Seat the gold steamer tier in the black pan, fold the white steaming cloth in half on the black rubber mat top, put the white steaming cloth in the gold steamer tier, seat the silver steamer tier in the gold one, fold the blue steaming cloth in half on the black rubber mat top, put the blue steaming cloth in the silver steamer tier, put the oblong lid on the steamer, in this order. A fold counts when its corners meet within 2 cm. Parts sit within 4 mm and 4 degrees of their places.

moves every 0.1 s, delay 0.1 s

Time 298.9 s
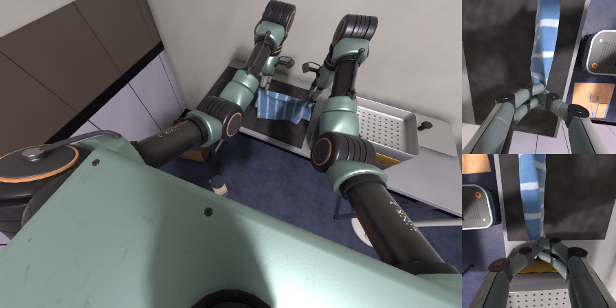C563 R578610366502600507537493593000t500494645i512505646m488507646e562579289 L533610384503600507463507407000t500507646i512500646m488497646e492580316

hold
hold
hold
hold
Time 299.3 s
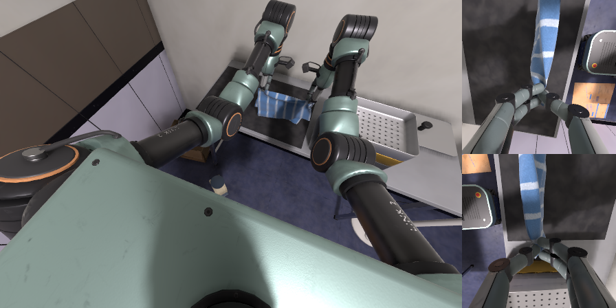C563 R578610366502600507537493593000t500494645i512505646m488507646e562579289 L533610384503600507463507407000t500507646i512500646m488497646e492580316

hold
hold
hold
hold
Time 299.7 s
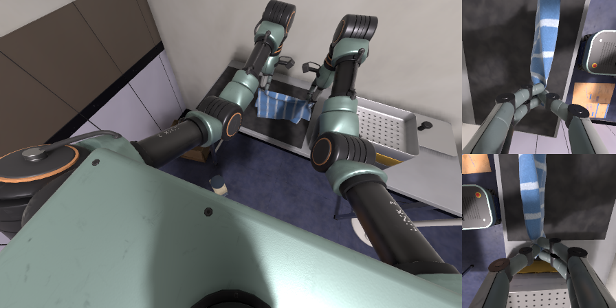C563 R578610366502600507537493593000t500494645i512505646m488507646e562579289 L533610384503600507463507407000t500507646i512500646m488497646e492580316

hold
R500503501501500500500 L500503501501500500500
R502507504502500499500 L501507504502500499500
R504514509504500498500 L503514508504499498500
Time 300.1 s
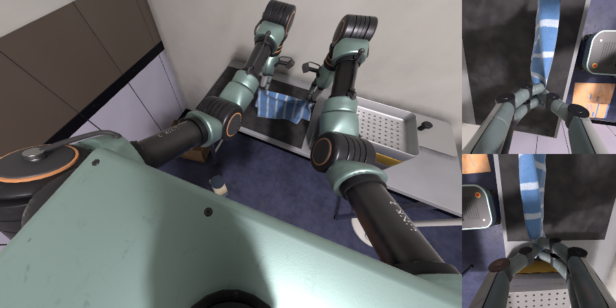C563 R578611367502600507537492593000t500494645i512505646m488507646e562579289 L534611385503600508463508408000t500507646i512500646m488497646e492580316

R505518513506500497500 L505518511505499498500
R507520516508500497500 L506520514507500498500
R508521519510499496500 L506520517509500497500
R509521521511499495500 L507521518509500496500
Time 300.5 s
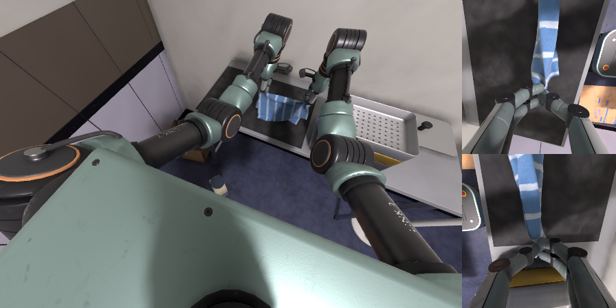C563 R581620374507598517536482591000t500494645i512505646m488507646e563581287 L536620391506598516464517408000t500507646i512500646m488497646e491582316

R509521522512500495500 L507521518510500496500
R508522521512500496500 L507522518511500496500
R508522520512500496500 L507522517510500496500
R508523519513500495500 L506523517510500496500
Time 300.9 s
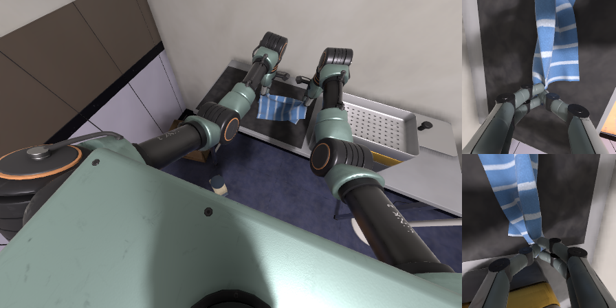C563 R585630385513593533534464587000t500494645i512505646m488507646e563583287 L540630400511595530465533412000t500507646i512500646m488497646e490584315

R507522517513500495500 L506522516510500496500
R506523516513500495500 L505523513509500495500
R505522514513500496500 L505521511508500495500
R504520510513500497500 L503520509508500495500
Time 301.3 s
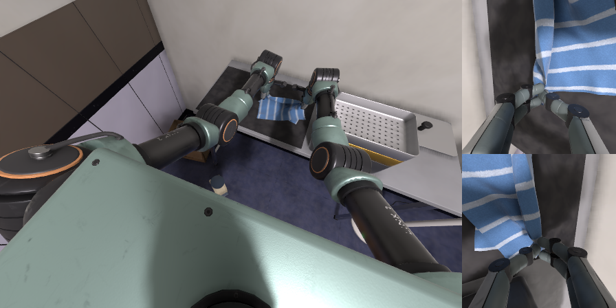C563 R589640393519585550531447579000t500494645i512505646m488507646e564586285 L542640407517589543468546417000t500507646i512500646m488497646e489586315

R503518506512500498500 L502517507507500495500
R502513503509500498500 L501513503505500496500
R501508501506500499500 L500508501504500497500
L499503500
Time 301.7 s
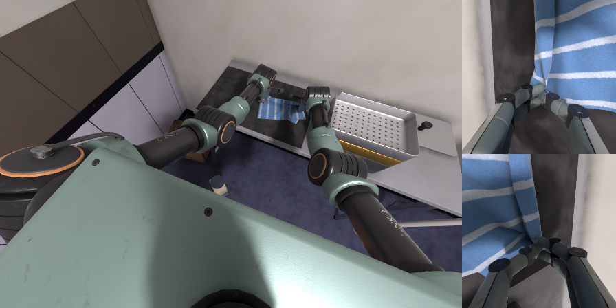C563 R590648397522576562529435570000t500494645i512505646m488507646e564590283 L544648411522584550471555421000t500507646i512500645m488497646e487588314

R500500499502500500500
hold
hold
hold
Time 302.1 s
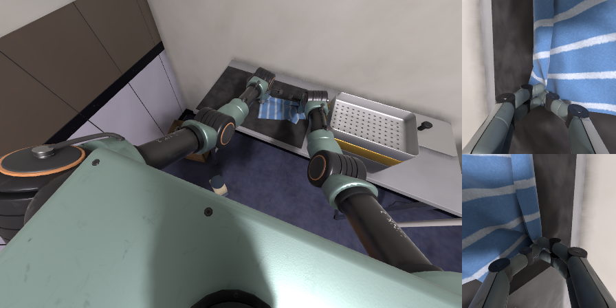C563 R590649397522574564529433568000t500494645i512505646m488507646e564590283 L544648411523583551472556422000t500507646i512500645m488497646e487588315

L499499498
hold
R500497498
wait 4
Rt500524485i500482491m500481490 Lt500472483i500518490m500518490
R500497498t500511493i500494496m500492495 L499497499t500486491i500505495m500506495
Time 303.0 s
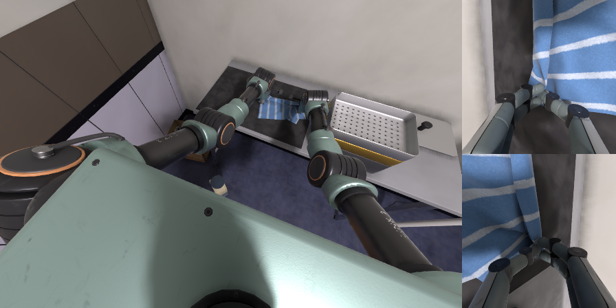C563 R590648397522574564529433568000t500494645i512505646m488507646e564590282 L544648411523583551472556422000t500507646i512500645m488497646e487588315

R500496498t500492499i500509500m500508499 L499496499t500506498i500487500m500489500
R499496498t500483501i500517501m500515501 L499496498t500516500i500479501m500481501
R499496498t500481501i500518501m500517501 L499496498t500518501i500477502m500479502
R499495498i500513501m500512501 L500495498t500514501m500486501
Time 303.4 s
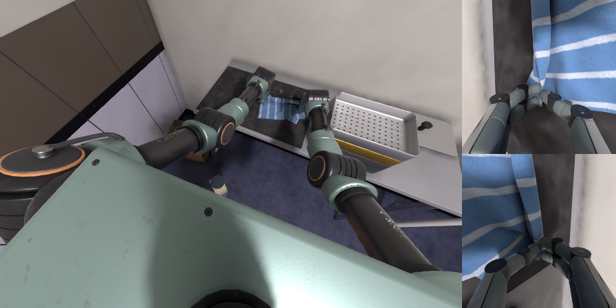C563 R590647397522574564529433568013t500485645i512515646m488515646e563591282 L544647411523583551472556422012t500516645i512487646m488486646e487588314

R499494497t500495500i500505500m500505500 L499493498t500505500i500493500m500494500
R499491497499501500500 L499491498i500499500m500499500
R499486497498501500500 L499487497499500501500t500499500m500501500
R498481495497500501500 L498482495498500501500
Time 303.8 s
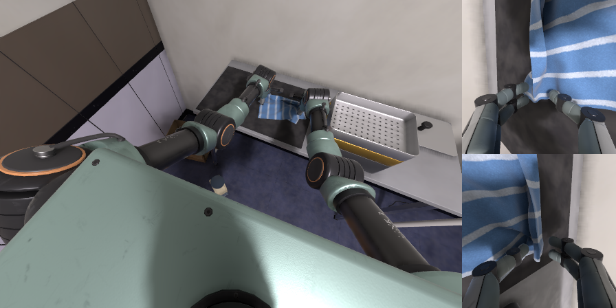C563 R590645397522575563530434569030t500476645i512523646m488523646e563591282 L544645411523583551472556422031t500524646i512477646m488477647e488589314

R496484489493500502500 L496483491496500502500
R494486483489500503500 L494486487493500504500
R492487480486500504500 L494487484491500505500
R490488478483499505500 L493488482490500505500
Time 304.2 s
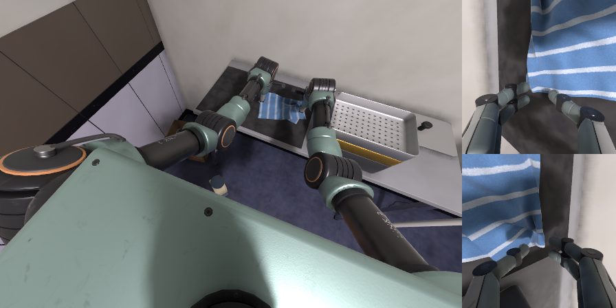C563 R588638392519583553532444576030t500476645i512523646m488523646e562591282 L542638407519588544469548418029t500524646i512477646m488478647e488589313

R490490478483499505500 L493491482489500506500
R492490478484500505500 L494491483490500506500
R494493483488500504500 L495492487493500504500
R496494488492500502500 L496494491495500502500
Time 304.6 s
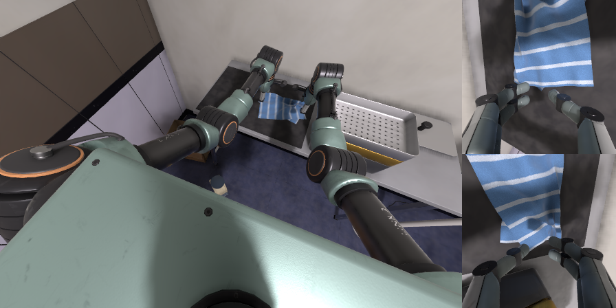C563 R585635382512594532534466587030t500476645i512523646m488523646e563585285 L539635399512594531466533412029t500524646i512477646m488478647e490586314

R497496493496500501500 L497497495497500501500
hold
hold
L500498499
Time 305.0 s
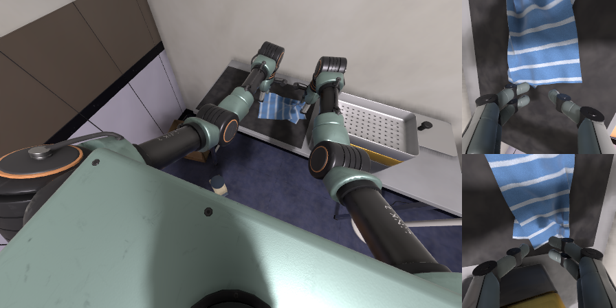C563 R584634380511596527535471589030t500476645i512523646m488523646e563584286 L539634398511596527466529411029t500524646i512477646m488478647e490585315

hold
R500499498
hold
L500498498
hold
